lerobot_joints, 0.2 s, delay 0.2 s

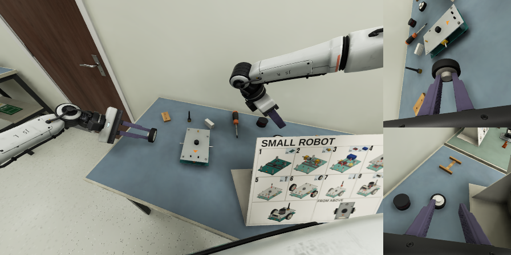R joints 117 37 -135 93 -92 104 142, 454 -430 1021, -18 -71 -68, -98 16 9, 52. L joints 70 45 -80 78 -56 55 -117, 558 103 942, 10 -77 -63, -72 38 -58, 23. Torso joints 397. Base. Camera 149 -16 1368, 68 -14 -72, -20 -98 0
{"right_j1.pos": 117.0, "right_j2.pos": 36.5, "right_j3.pos": -134.7, "right_j4.pos": 92.8, "right_j5.pos": -92.3, "right_j6.pos": 103.6, "right_j7.pos": 142.4, "right_grip.pos": 41, "left_j1.pos": 70.3, "left_j2.pos": 44.9, "left_j3.pos": -80.3, "left_j4.pos": 77.7, "left_j5.pos": -55.7, "left_j6.pos": 55.2, "left_j7.pos": -117.0, "left_grip.pos": 18, "t1.pos": 397.4, "forward.pos": 0.0, "left.pos": 0.0, "turn_left.pos": 0.0}

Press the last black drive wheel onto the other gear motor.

{"right_j1.pos": 100.9, "right_j2.pos": 35.0, "right_j3.pos": -135.6, "right_j4.pos": 73.6, "right_j5.pos": -98.8, "right_j6.pos": 102.1, "right_j7.pos": 146.7, "right_grip.pos": 41, "left_j1.pos": 62.3, "left_j2.pos": 33.4, "left_j3.pos": -78.1, "left_j4.pos": 69.1, "left_j5.pos": -49.0, "left_j6.pos": 54.0, "left_j7.pos": -117.8, "left_grip.pos": 0, "t1.pos": 398.1, "forward.pos": 0.0, "left.pos": 0.0, "turn_left.pos": 0.0}
